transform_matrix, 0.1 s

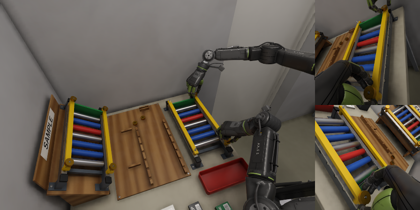R 576 -337 95, 0 0 -100, 50 87 -1, 28, tips 15 25 124, 24 68 125, 6 68 125, -10 40 66, -22 39 60. L 384 -62 93, 0 0 -100, -94 34 1, 28, tips 15 -25 124, 24 -68 125, 6 -68 125, -10 -40 66, -21 -39 59. Base. Camera 504 471 782, 26 -67 -70, -95 -31 -6
right matrix: -0.865 0.501 -0.005 0.576 0.501 0.865 -0.003 -0.337 0.003 -0.005 -1.000 0.095; gripper: 0.028; thumb: 0.015 0.025 0.124; index: 0.024 0.068 0.125; middle: 0.006 0.068 0.125; ring: -0.010 0.040 0.066; little: -0.022 0.039 0.060
left matrix: -0.343 -0.939 -0.005 0.384 -0.939 0.343 0.003 -0.062 -0.001 0.005 -1.000 0.093; gripper: 0.028; thumb: 0.015 -0.025 0.124; index: 0.024 -0.068 0.125; middle: 0.006 -0.068 0.125; ring: -0.010 -0.040 0.066; little: -0.021 -0.039 0.059
base: 0.000 0.000 0.000

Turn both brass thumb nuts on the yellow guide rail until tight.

right matrix: -0.865 0.502 -0.005 0.576 0.502 0.865 -0.003 -0.338 0.003 -0.006 -1.000 0.095; gripper: 0.007; thumb: 0.015 0.030 0.124; index: 0.024 0.063 0.125; middle: 0.007 0.059 0.126; little: -0.021 0.039 0.060
left matrix: -0.343 -0.939 -0.005 0.384 -0.939 0.343 0.003 -0.060 -0.001 0.006 -1.000 0.093; gripper: 0.006; thumb: 0.015 -0.031 0.123; index: 0.023 -0.065 0.125; middle: 0.006 -0.066 0.125
